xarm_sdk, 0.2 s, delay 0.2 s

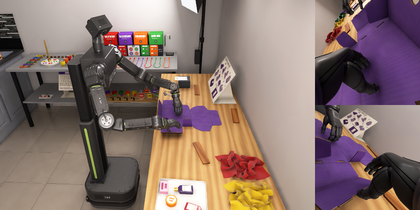R 553 -234 73, 22 31 -93, 76 54 36, 44, tips 9 9 104, 18 65 106, 3 66 105, -10 67 103, -23 68 92. L 570 55 15, 1 0 -100, -26 96 0, 49, tips 12 -7 105, 17 -69 106, 3 -69 105, -10 -71 102, -23 -73 92. Base. Camera 567 -1558 1037, -7 86 -51, 100 7 -3
right.set_servo_cartesian([552.9, -233.7, 72.9, 158.8, -6.8, 128.1])
right.set_gripper_position(466)
right.move_thumb(9.2, 8.6, 104.1)
right.move_index(17.7, 65.2, 105.6)
right.move_middle(3.5, 65.6, 105.3)
right.move_ring(-10.5, 66.8, 102.5)
right.move_little(-23.1, 68.1, 92.1)
left.set_servo_cartesian([569.5, 55.3, 15.1, -179.7, 0.3, -164.6])
left.set_gripper_position(518)
left.move_thumb(11.8, -7.2, 104.9)
left.move_index(17.4, -69.2, 105.7)
left.move_middle(3.0, -68.8, 105.4)
left.move_ring(-10.4, -70.9, 102.2)
left.move_little(-23.2, -72.9, 91.9)
base.move(0.0, 0.0, 0.0)

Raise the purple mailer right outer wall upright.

right.set_servo_cartesian([551.9, -223.2, 76.2, 159.1, -6.7, 132.2])
right.set_gripper_position(346)
right.move_thumb(27.2, 20.7, 103.1)
right.move_index(17.7, 65.4, 105.6)
right.move_middle(3.5, 65.8, 105.3)
right.move_ring(-10.5, 66.6, 102.5)
right.move_little(-23.1, 68.0, 92.1)
left.set_servo_cartesian([568.3, 57.0, 4.0, -180.1, 0.0, -164.8])
left.set_gripper_position(541)
left.move_thumb(12.8, -10.3, 104.7)
left.move_index(18.4, -73.0, 105.5)
left.move_middle(3.0, -74.8, 106.3)
left.move_ring(-10.4, -71.5, 102.2)
left.move_little(-23.1, -73.5, 91.8)
